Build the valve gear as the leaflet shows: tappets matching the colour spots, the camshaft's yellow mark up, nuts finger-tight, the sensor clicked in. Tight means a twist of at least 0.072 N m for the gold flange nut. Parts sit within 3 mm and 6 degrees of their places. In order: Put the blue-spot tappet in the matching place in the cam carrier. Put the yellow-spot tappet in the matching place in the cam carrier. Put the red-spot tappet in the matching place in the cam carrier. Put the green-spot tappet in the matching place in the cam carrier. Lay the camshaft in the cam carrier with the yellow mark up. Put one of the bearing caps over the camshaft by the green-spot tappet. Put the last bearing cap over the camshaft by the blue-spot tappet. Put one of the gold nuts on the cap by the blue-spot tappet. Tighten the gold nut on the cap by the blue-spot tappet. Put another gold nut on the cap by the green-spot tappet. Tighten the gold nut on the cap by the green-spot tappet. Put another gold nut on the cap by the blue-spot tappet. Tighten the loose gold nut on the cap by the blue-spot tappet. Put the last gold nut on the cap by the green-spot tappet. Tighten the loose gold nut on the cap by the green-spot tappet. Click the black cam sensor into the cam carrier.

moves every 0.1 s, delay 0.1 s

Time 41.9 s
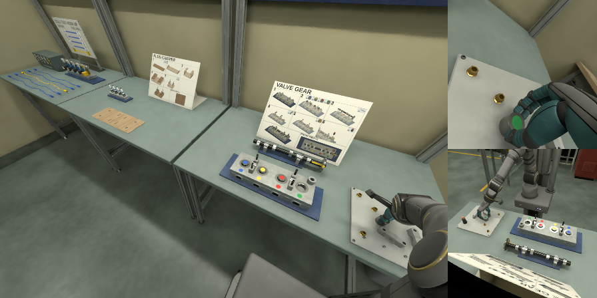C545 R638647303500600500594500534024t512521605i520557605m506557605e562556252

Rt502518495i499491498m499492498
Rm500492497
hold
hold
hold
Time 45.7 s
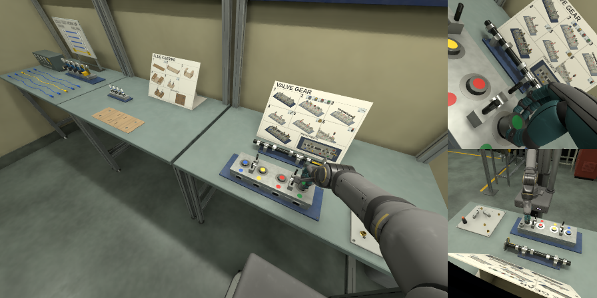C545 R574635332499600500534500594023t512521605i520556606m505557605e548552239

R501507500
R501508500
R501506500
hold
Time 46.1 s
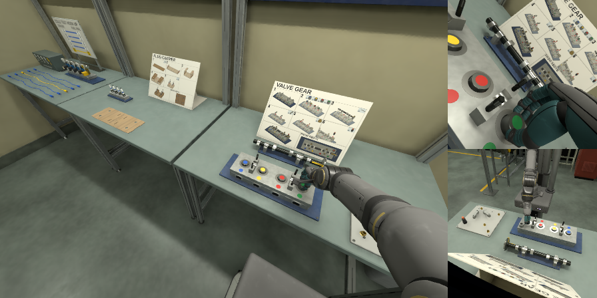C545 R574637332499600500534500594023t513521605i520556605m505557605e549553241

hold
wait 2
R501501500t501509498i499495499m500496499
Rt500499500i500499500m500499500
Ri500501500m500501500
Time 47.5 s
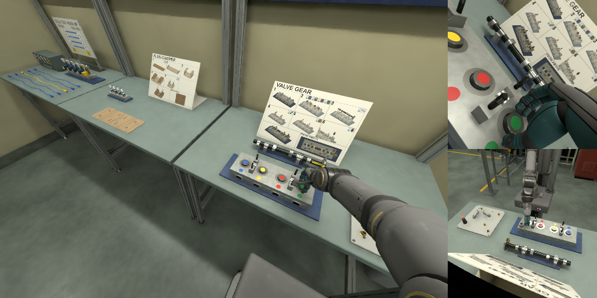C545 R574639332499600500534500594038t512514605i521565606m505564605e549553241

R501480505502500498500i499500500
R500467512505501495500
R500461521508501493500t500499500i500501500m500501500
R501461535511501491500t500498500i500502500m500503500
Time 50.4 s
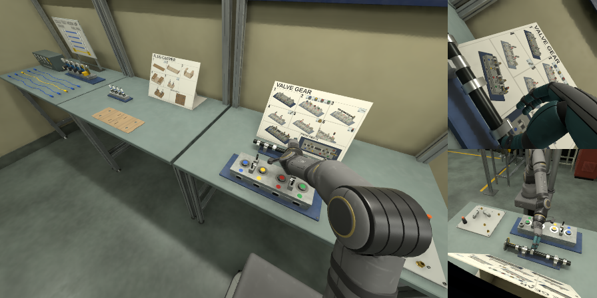C545 R576638376535585539528451582044t512511605i520567606m505568605e551564272

R505518507t500506500i500495500m500495500
R505516507i500495500m500495500
R504511505t500505500i500494500m500495500
R502506503t500505500i500494500m500495500
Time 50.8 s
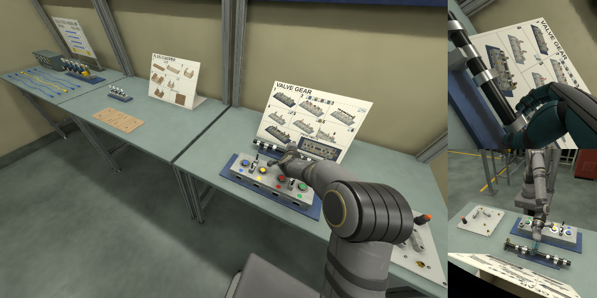C545 R578644379535585539528451583035t512516605i520563606m505564605e553568276

R501502501t500505500i500494500m500495500
Rt500505500i500493500m500495500
Rt500501500i500498500m500495500
Rt501508498i499496499m500497499
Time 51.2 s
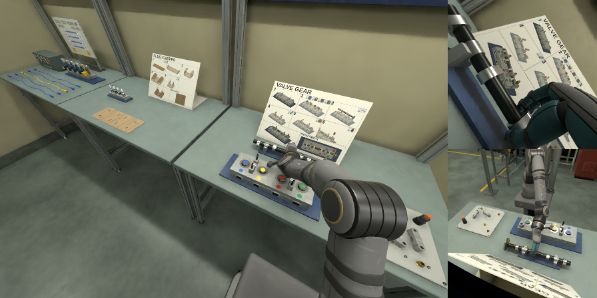C545 R578646379535585539528451582026t512520605i520558606m505559605e553569277

Rt502520494i499490497m500492497
Rt503529489i498486495m499488495
Rt502524491i498488496m499489495
Rt502523492i498487496m499488496
hold
Rm500489496
hold
hold
R501498499
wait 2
R501488499498500501500
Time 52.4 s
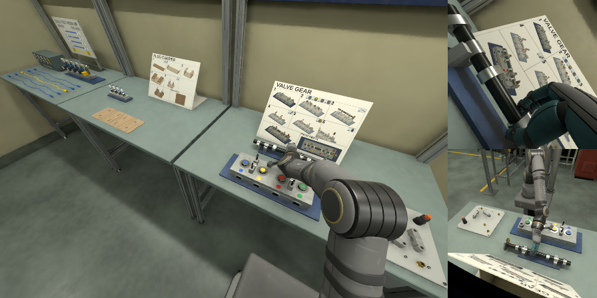C545 R578646379535585539528451583021t513522605i520555606m505557605e553569277

R500477498496500502500
R498466493491501505500t501525491m500488495
R495457488488501507500t502531487i498486495m500488495
R490453481485500509500t503534485i498485494m499487494
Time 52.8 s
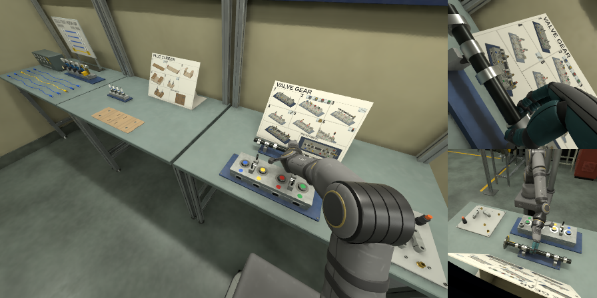C545 R578641378533588533530457585022t513521605i520554605m505556605e552567275

R486456477484499510500
R483460473483499511500
R481465470482499511500t503533486m500486494
R480470468481499512500
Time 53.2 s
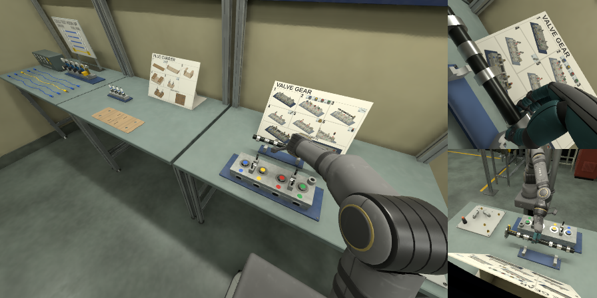C545 R574629371524596517534476591021t513521605i521554605m505556605e552561266

R479473467481499511500
R479476466481499511500
R479479465482499511500
R479484463482500511500
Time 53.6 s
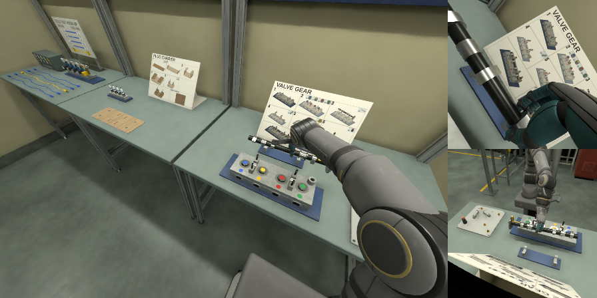C545 R567622360512599497535499594021t512522605i521554605m506557605e554558260

R479490463482500511500
R480500464481500511500
R482509467481500511500
R487520475482500510500
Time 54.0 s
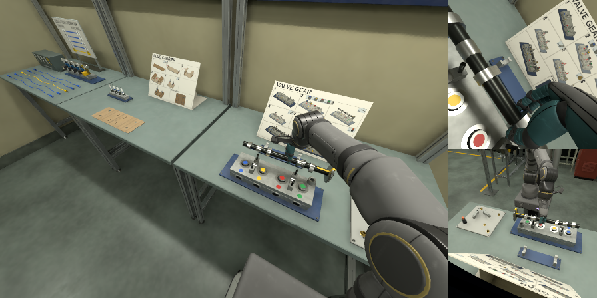C545 R560620350501598480534519592021t512522605i521554605m506557605e553556256

R492526483485500508500
R496521492489500506500
R499511496
hold
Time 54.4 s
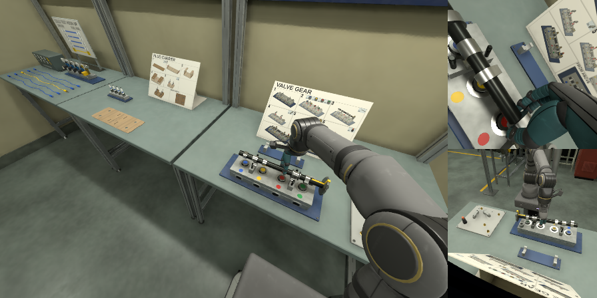C545 R556629342491592462531539587021t512523605i521555605m506558606e555558259

Ri496483494m499483492
hold
hold
R501497500
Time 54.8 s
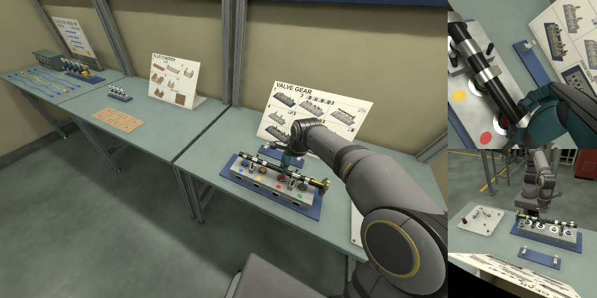C545 R556629342490592461530540586021t512524604i520556606m506559606e555558260

R501499500500501499500
R501501500499502498500
R501502500499502497500
R501502499499502497500
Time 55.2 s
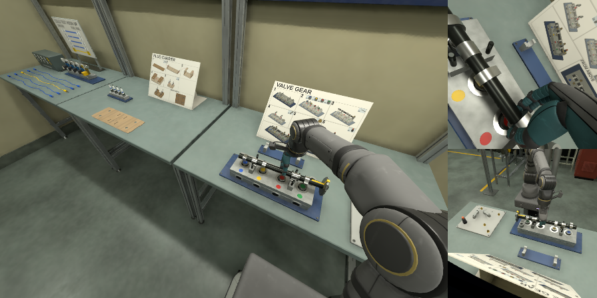C545 R556630342491591460532540586021t512524604i520556606m506559606e555558260

R501502499
R501503499500502499500t505530487m498482492
R501503500
R501503500
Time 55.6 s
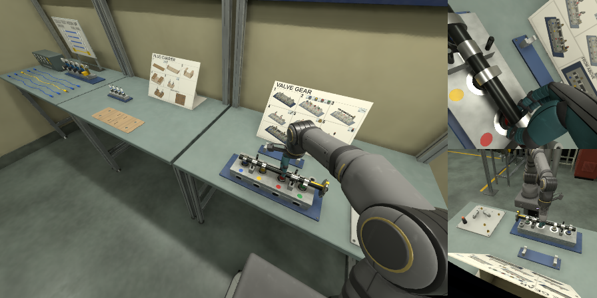C545 R556632342492591460534540585021t512524604i520556606m506559606e555559261

R501502500500500500500
R501502500
R501502500
R501502500
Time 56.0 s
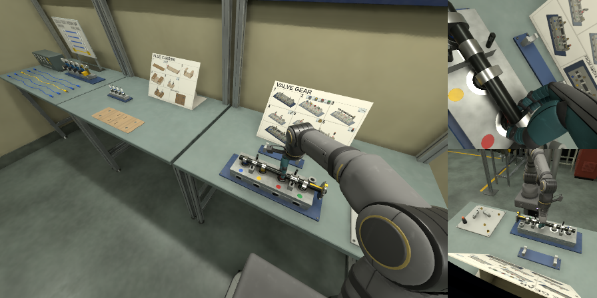C545 R556634342492591460535540585021t512524604i520556606m505559606e555559262

hold
hold
hold
R501502499t503518494i499490497m500490496
R501503499t500502500i500499500m500499500
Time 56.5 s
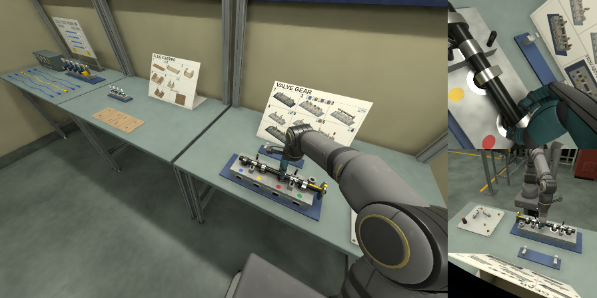C545 R556635342492591460534540585021t512523605i520555606m505558605e555559262

Rt500499500i500501500m500501500
Rt500499500i500503500m500502500
Rt500500499i500504500m500503500
Rt500499499i500505500m500504500
R501502499t501492499i500510500m500509500
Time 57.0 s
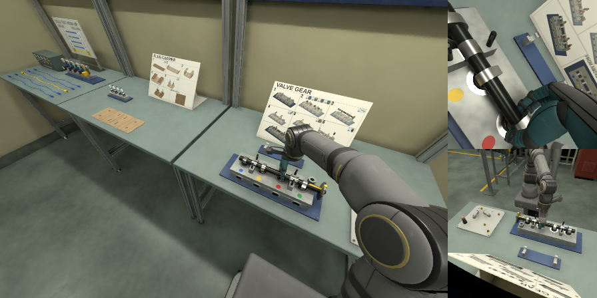C545 R556636342492592460535540585025t512520605i520555605m505559605e555559263

Ri500512501m500511501
Rt501495500i500513501m500512501
Ri500513501m500506500
Ri500502500m500498500
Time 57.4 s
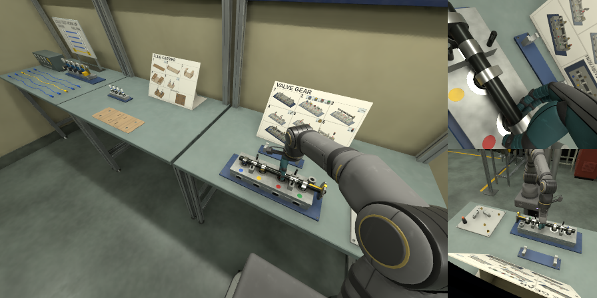C545 R556636342492591460535540585041t513513604i520565605m505569606e555559263

Ri500497500m500494500
Rt500501500i500495500
hold
R501501500
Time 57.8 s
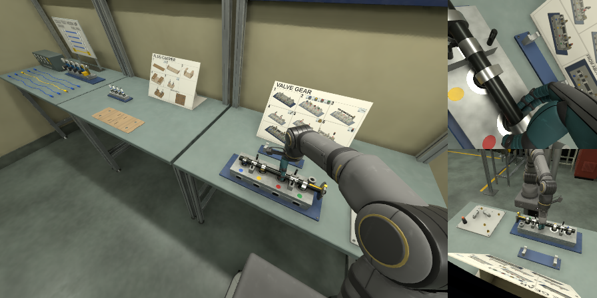C545 R556636342492591460535540585040t513513604i520566605m505566605e555559263

hold
hold
hold
hold
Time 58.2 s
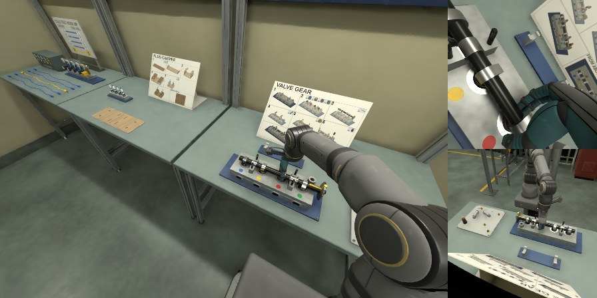C545 R556636342492591460535540585038t513514604i520565605m505565605e555559263

R502489499500502499500
R505478497501505499500
R515465492502510497500
R525460486503516496500t500502500i500497500m500497500
R538462479503520495500t500504500i500499500m500495500
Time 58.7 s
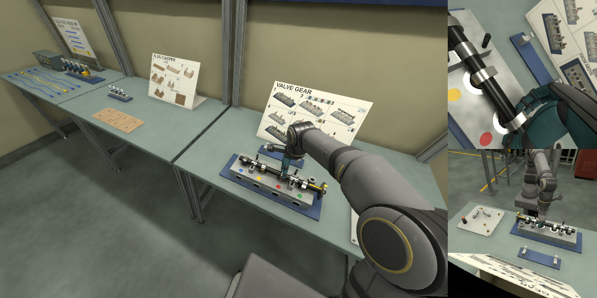C545 R558631341492592461539539584039t513514604i520565605m505565605e555558261

R546468474503522495500
R554477471503523494500t500502500i500498500m500499500
R556484470504524494500t501511498i499492499m500495498
R558490469504524494500t500501500i500499500m500499500
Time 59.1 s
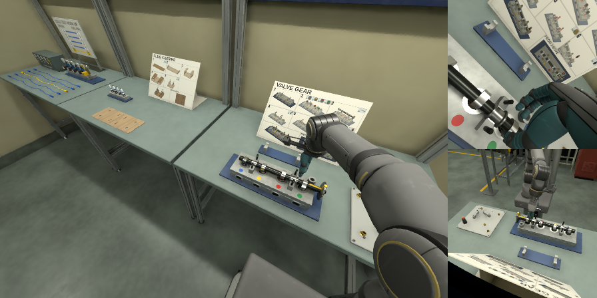C545 R571620334489594467559533574032t513517604i520564605m505561605e553555252

R558495468504524494500t500510498i500495499m500494498
R558499468503524494500t499496501i501501500m500502501
R558501468504524494500
R558503469504524494500
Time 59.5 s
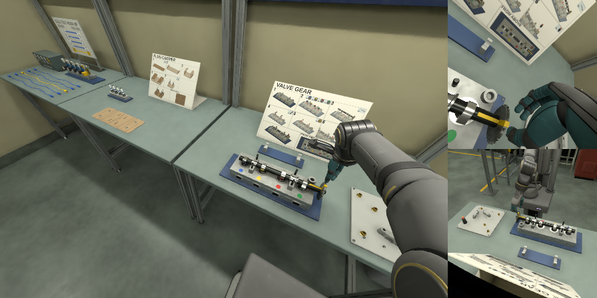C545 R589618324487596475579526556021t513524603i520559605m505557604e552553246

R558506468504524494500
R558508469504524494500
R558509468503524493500
R557511469504524493500
